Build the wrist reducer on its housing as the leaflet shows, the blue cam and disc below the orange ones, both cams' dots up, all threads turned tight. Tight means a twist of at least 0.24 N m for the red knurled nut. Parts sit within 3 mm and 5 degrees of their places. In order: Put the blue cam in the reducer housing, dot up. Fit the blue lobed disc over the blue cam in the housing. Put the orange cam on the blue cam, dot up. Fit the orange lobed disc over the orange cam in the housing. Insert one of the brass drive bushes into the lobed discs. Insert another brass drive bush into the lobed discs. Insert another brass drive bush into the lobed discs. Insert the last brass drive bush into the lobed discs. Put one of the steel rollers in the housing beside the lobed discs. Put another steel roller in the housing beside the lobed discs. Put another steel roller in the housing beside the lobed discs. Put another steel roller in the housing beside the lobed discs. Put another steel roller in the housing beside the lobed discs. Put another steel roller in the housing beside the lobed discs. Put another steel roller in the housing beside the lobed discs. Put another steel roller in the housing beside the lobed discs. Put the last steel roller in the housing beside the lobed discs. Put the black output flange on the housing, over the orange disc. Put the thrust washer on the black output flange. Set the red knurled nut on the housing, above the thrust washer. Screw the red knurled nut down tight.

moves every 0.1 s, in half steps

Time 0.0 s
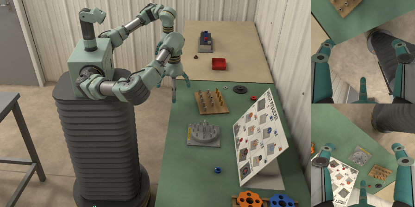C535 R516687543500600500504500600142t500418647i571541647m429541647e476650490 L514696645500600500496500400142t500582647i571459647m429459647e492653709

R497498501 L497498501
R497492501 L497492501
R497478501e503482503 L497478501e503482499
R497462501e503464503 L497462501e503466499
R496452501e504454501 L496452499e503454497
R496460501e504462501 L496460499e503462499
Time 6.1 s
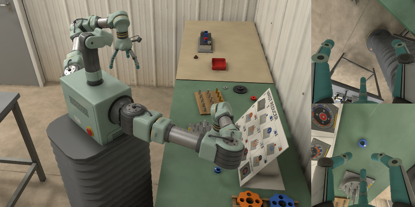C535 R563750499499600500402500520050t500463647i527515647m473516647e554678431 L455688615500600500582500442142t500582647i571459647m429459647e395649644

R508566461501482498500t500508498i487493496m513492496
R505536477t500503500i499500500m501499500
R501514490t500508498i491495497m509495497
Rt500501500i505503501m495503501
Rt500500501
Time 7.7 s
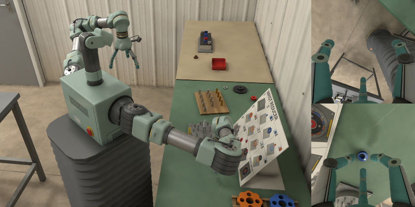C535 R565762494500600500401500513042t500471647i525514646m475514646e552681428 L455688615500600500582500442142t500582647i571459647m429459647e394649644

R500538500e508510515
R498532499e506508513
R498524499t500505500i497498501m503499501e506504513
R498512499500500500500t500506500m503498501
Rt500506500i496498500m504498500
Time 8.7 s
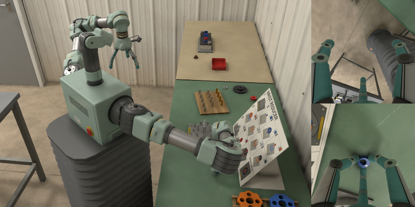C535 R565768494500600500401500512028t500480647i519512647m481511647e553682430 L455688615500600500582500442142t500582647i571459647m429459647e394649644

R498496499500498500500t500511494i486492492m514492492
R497476501t500512495i486491493m514492493
R499456504t500511495
R496440513
R495440523500498500500
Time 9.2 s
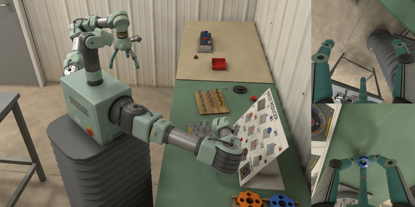C535 R565761495500600500401500511026t500481646i519511646m481511646e553681429 L455688615500600500582500442142t500582647i571459647m429459647e394649644

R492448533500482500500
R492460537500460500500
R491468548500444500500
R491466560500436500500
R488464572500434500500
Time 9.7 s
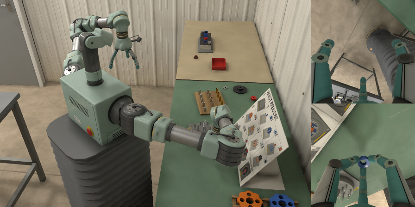C535 R563753505500600500402500478026t500481646i519511646m481511646e556679435 L455688615500600500582500442142t500582647i571459647m429459647e394649644

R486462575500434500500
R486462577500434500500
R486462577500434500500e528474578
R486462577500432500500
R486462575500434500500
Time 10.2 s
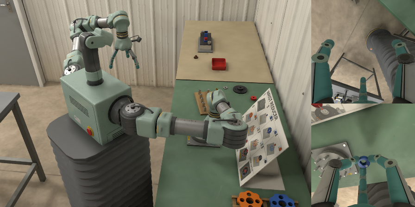C535 R561746522500600499425499434026t500482646i519510647m481510646e562674451 L455688615500600500582500442142t500582647i571459647m429459647e394649644

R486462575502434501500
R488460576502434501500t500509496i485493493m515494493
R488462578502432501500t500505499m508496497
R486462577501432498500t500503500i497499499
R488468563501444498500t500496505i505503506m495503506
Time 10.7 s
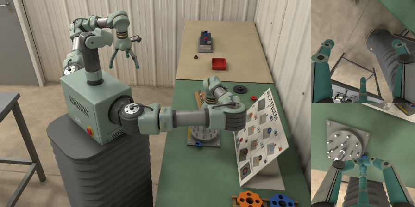C535 R559738539500600500466500406000t500491643i507504642m493504642e565669468 L455688615500600500582500442142t500582647i571459647m429459647e394649644

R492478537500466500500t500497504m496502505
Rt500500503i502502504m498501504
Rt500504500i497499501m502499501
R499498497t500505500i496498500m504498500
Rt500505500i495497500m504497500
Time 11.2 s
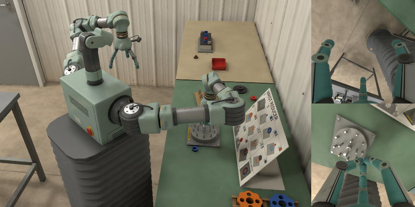C535 R558736542499600500476500403002t500492647i509505647m492505647e565667473 L455688615500600500582500442142t500582647i571459647m429459647e394649644

Rt500504500i495497500m504497500
Rt500499500i499499500m500499500
R490506493500512500500t500489499i508504499m492504499
R480520483500528500500t500482499i515509499m485509499
R471534474500546500500t500481499i517510499m483510499
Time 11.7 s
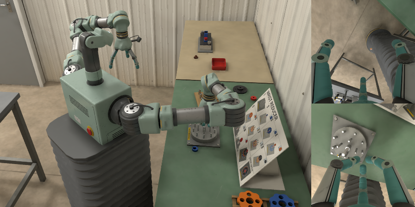C535 R556738541499600500467499406023t500479647i516510647m483509647e565668472 L455688615500600500582500442142t500582647i571459647m429459647e394649644

R465542470500558500500i512507500m488507500
R462544469500562500500t500494500
R460546468501564498500
R460546468501564498500
R460546468501564498500
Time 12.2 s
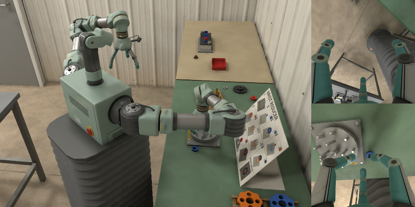C535 R548749535500600500428500431043t500471647i525515647m475514646e565676468 L455688615500600500582500442142t500582647i571459647m429459647e394649644

R464542469500564500500
R467540473500562500500
R475538479500548500500
R481540486
R488530490500510500500
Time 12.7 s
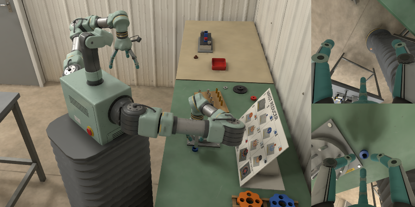C535 R543758530500600500408500460043t500470647i525515647m475514647e564685465 L455688615500600500582500442142t500582647i571459647m429459647e394649644

hold
R497504497
hold
hold
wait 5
R499514497 L511500493487496494500t500494500i495503500m505503500
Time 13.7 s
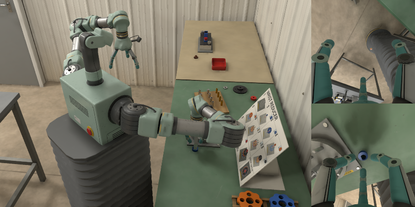C535 R542759530500600500408500460043t500470647i525515647m475514646e564686464 L455688615500600500582500442142t500582647i571459647m429459647e394649644

R499530497 L523502488475492488500t500488500i489506500m511506500
R499540497 L532504485463488484500t500489500i490506500m510506500
R498534499 L534506486460486481500t500491500i491505500m509505500
R498526499 L534506486458486480500t500494500i490506500m510506500
R498520499t500504500i496498500m503498500 L534506486458486480500t500495500i490506500m510506500
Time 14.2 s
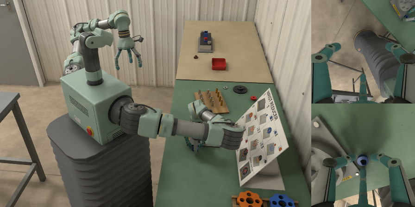C535 R542766530500600500408500460043t500470647i525515647m475514646e563690465 L461689612512596476585478452115t500567647i556468647m444468647e393658646

Rt500505500i496497500m504498500 L535506484460486481500t500495500i491505500m509505500
Rt500505500i496497500m504498500 L535506484460486481500t500493500i490506500m510506500
Rt500505500i496497500m504498500 L535506484460486481500t500492500i490506500m510506500
Rt500505500i495498500m504498500 L535506484460486481500t500492500i490506500m510506500
Rt500505500i495498500m504498500 L535508482460488481500t500491500i490506500m510506500
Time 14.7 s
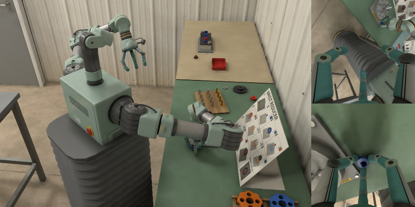C535 R542768530500600500408500460030t500478647i519511647m480512647e563691465 L470690608528583451584454471084t500556647i541476647m459476647e390670647

Rt500501500i498499500m500499500 L535508482460488481500t500491500i489506500m511506500
Rt500503498i496497498m504497498 L535508482460486481500t500492500i489506500m511506500
Rt500507497i491495496m509495496 L535508482460486481500t500489500i495503500m505503500
Rt500510496i489493494m512493494 L535508482458486480500t500488500i495503500m505503500
R498494499t500509496 L535508482458486480500t500488500
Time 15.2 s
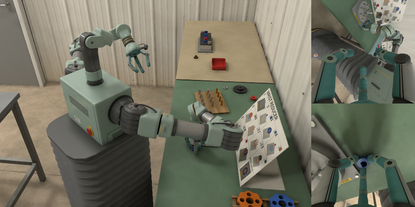C535 R542768530500600500408500460026t500479646i518510647m481511646e563691465 L478692604543560433578438495055t500540647i529483647m471483647e387681646

R498476499 L535508482458486480500t500498499i496503499m504502499
R498452499 L535508482460486481500t500495498i492505497m508505497
R501430498 L536508480460486481500t500498499i498501499m502501499
R499418497 L536508480460486481500t500494499i496502499m504502499
R498414499e506450500 L536508480460486481500t500493499i494503498m506503498
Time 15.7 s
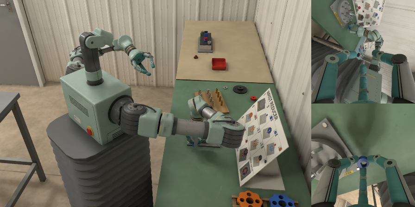C535 R542758530500600500408500460026t500479646i518510646m481511646e564686464 L487693600557531424568431523040t500532646i523487645m477487645e385693644

R495412503e506444508 L536508480460486481500t500492498i492505497m508505497
R493412508e505446516 L535508482460488481500t500501502i505497502m495497502
R490414512 L533508481464488482500t500504502e513568479
R489420515499500502500 L523506488475492488500
R488424519503500505500 L511498493487494494500
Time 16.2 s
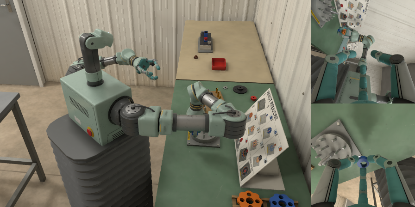C535 R541740532500600500408500460026t500479646i518510646m481511646e565674466 L495694596566502425556433548042t500530647i525486646m475486646e387707640

R488438517515500513500
R489450515524500522500
R492456512533500529500
R493460515536500532500
R493458517538500533500
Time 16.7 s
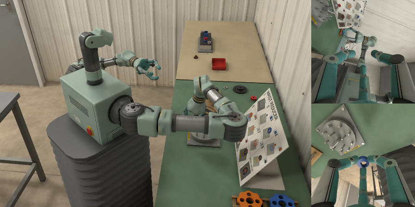C535 R539729536485597517409493459026t500479646i518510646m481511646e564674458 L495694596567500425555433550044t500531647i526485647m474485647e386708640

R489458520538500533500
R486458523536500532500
R483458526536500532500
R483458528536500532500
R482456530538500533500
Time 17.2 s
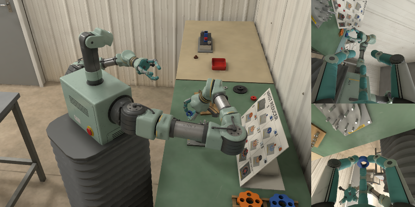C535 R536720543463583541412482456026t500479646i518510646m481511646e561679448 L495694596567500425556433550044t500531647i526485647m474485647e386708640

R482458530538500533500
R481458532537500535500
R481458532535500534500
R481458532536500532500
R480458531536500532500
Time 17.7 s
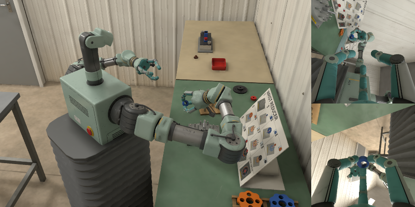C535 R532710550445557561417474450026t500479646i518510646m481511646e559686445 L495694596567500425556433550044t500531647i526485647m474485647e386708640

R480458531538502533500
R480460531538502533500
R480464529536500532500
R480468529536500532500
R481472527536500532500
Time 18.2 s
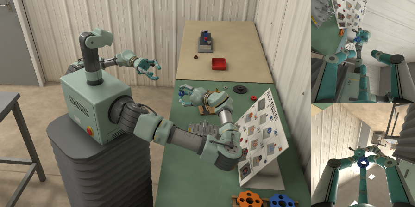C535 R527702557435525572424470442026t500479646i518510646m481511646e558696445 L495694596567500425556433550044t500531647i526485647m474485647e386708640

R479476527533500529500
R476480528528500526500
R470478535518500516500
R463478543
R458478547
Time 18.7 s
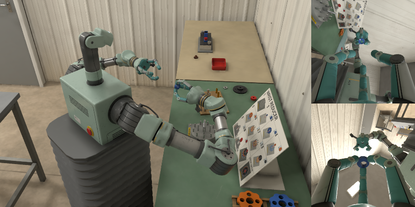C535 R523697564433501575429469437026t500479646i518510646m481511646e556707452 L495694596567500425556433550044t500531647i526485647m474485647e386708640

R454484551
R453490550
R453494548
R454498544
R458498539
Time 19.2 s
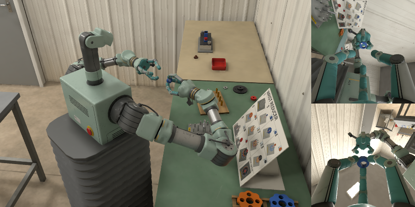C535 R514695575433500574429469437026t500479646i518510646m481511646e558708463 L495695596567500425555433550044t500531647i526485647m474485647e386708640

R471498526
hold
hold
hold
hold
hold
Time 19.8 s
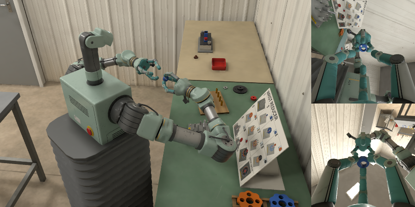C535 R509695580433500575429469437026t500479646i518510646m481511646e559708467 L495695596567500425555433550044t500531647i526485647m474485647e386708640

L499498497
L499498496
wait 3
L506496489
L514496481
L521496475
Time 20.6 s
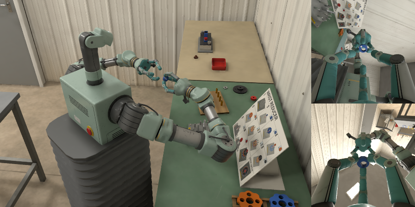C535 R509695580433500575429469437026t500479646i518510646m481511646e559708467 L496694594567500425556433550044t500531647i526485647m474485647e388708640

L521498473
L522498471
L520498471
L521496473
L521496473
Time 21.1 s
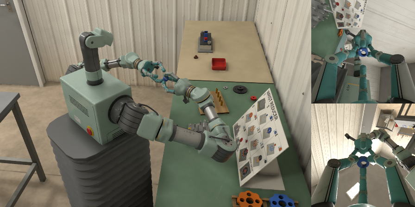C535 R510695580433500575429469437026t500479646i518510646m481511646e559708467 L501694589567500425556433550044t500531647i526485647m474485647e393709640

L521496473
L521498473
L519498473
L519498474t500496500i496502500m504502500
L512496481t500495500m504503500
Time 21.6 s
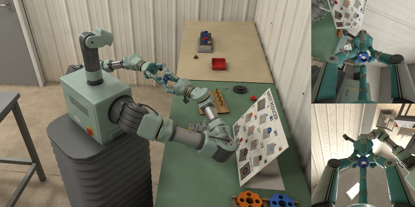C535 R510695580433500575429469437026t500479646i518510646m481511646e559708467 L506694584567500425555433550040t500529647i524486647m476486647e399710640

Lt500495500i495503500m505503500
Lt500495500i495503500m505503500
L498498499t500495500i495503500m505503500
Lt500495500i495503500m505503500
Lt500499500i500500499m505503500
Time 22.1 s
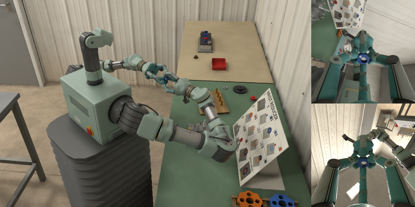C535 R510695580433500575429469437026t500479646i518510646m481511646e559708467 L507694583567500425556433550028t500523647i519489648m482489647e400710640

Lt500498499i496502498m503502498
Rt500506498i492495496m507495497 Lt500494497i492505496m507504496
Rt500502499i497499499m503498499 Lt500493497i490506496m508504496
Rt500499500i501500500m499500500
Rt500498500i502501500m498501500
Rt500497500i503502500m497502500
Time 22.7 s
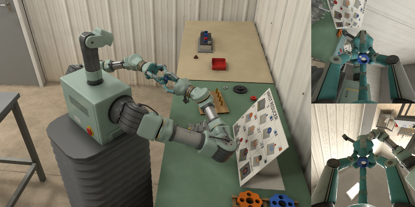C535 R510695580433500575429469437030t500477647i519511647m480511646e559708467 L507695583567500425556433550026t500522646i519489647m483490647e400710640

Rt500496500i503502500m497502500
Rt500495500i505503500m496503500
Rt500496500i504503500
hold
hold
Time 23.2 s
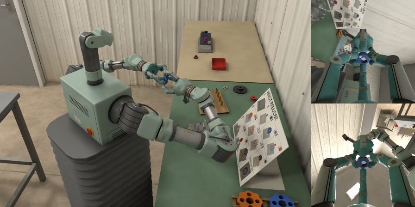C535 R510695580433500575429469437042t500471647i525514647m475515646e559708467 L507695583567500425556433550026t500522646i519489647m483490647e400710640

R501498496t500499500m499500500
R511498485
R524498470
R535498457
R539496451
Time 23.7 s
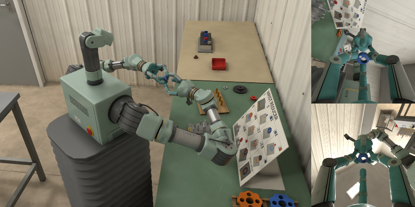C535 R514695575433501575429469437043t500470647i525515647m475514646e558708463 L507695583567500425556433550026t500522646i519489647m483490647e400710640

R541496450
R541496450
R540498448
R537498449
R532498452495500496500
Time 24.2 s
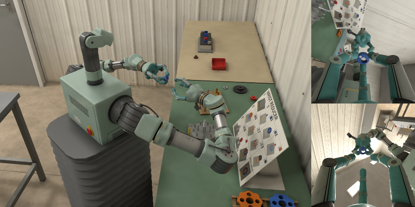C535 R523695564434501575429469437043t500470647i525515647m474514646e556706452 L507695583567500425556433550026t500522646i519489647m483490647e400710640

R527496456490500491500
R522496459481500481500
R519494462472498474500
R519494460467498471500
R520494456466500468500
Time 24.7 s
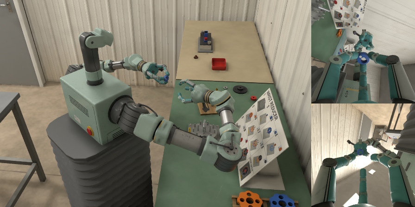C535 R528695555435523572425469442043t500470647i525515647m474514646e557695444 L507694583567500425556433550026t500522646i519489647m483490647e400710640

R522496452466500468500
R522496452464500468500
R520496452464500468500
R520494452466500468500
R520494452466500468500
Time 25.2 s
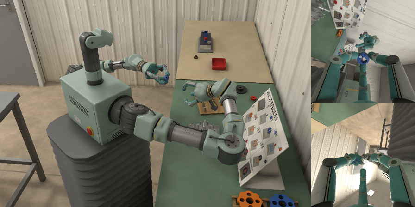C535 R534696544444555562418474450043t500470647i525515647m474514646e558682440 L507695583567500425556433550026t500522646i519489647m483490647e400710640

R522494452466500468500
R520496452464500468500
R520496452465500470500 L499498497502500501500i492506497m508505497
R519498454465500470500 L500508485512500510500
R519496454466500468500 L505516472521502519500
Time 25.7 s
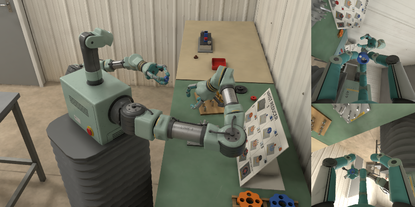C535 R539696534460580545412481456043t500470647i525515647m474514646e559673441 L507696582566504425557433547026t500522646i519489647m483490647e401709641

R519498454464500468500 L508524461531500529500
R520496452464498468500 L510528457534500532500
R520498452464500469500 L510530457536500532500
R520498452466500468500 L510530457536500532500
R517498453466500468500 L510528457538500533500
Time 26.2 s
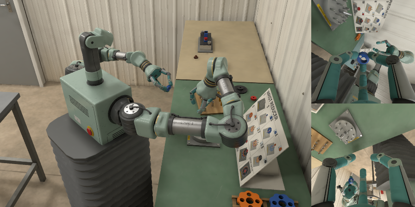C535 R544697524478595524409490459043t500470647i525515647m474514646e559665444 L509703574562534429571438532026t500522646i519490647m483490647e410689646

R517498453466500468500 L510528455538500533500
R517498455467500471500 L510528455538500533500
R517498459469500473500 L512530456536500532500
R510498474479500481500 L512530456536498532500e602414470
L512532456538498533500e605416462
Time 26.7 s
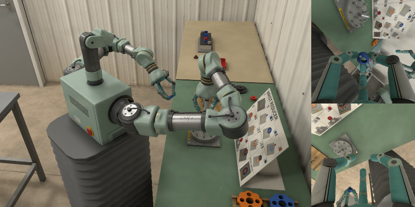C535 R548697514499600501408499460043t500470647i525515647m474514646e559658447 L512710565550565443585450517026t500522646i519490647m483490647e429671644

L512530456538500531500
L510530455538500533500
R496496499 L513530454536500532500
L511532453536500532500
L510532457536500531500
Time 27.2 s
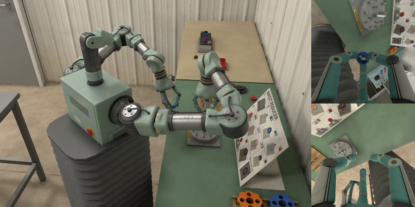C535 R549697513500600500408500461043t500470647i525515647m474514646e559657447 L515719554529590467596471505026t500522646i519490647m483490647e453655630

L509532459536500531500
R496498501 L510532463536500531500
L509532465536500532500
L508534469535500530500
L507536473533500529500
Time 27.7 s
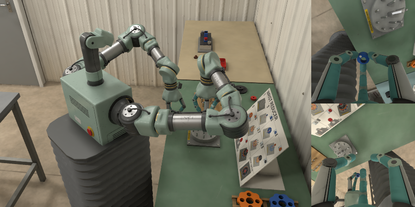C535 R549697513500600500408500461043t500470647i525515647m474514646e559657447 L517727547506600492600493500026t500522646i519490647m483490647e472647608

L504544476521500519500
L503550478512500510500
L502558482
L500562485
L499564491
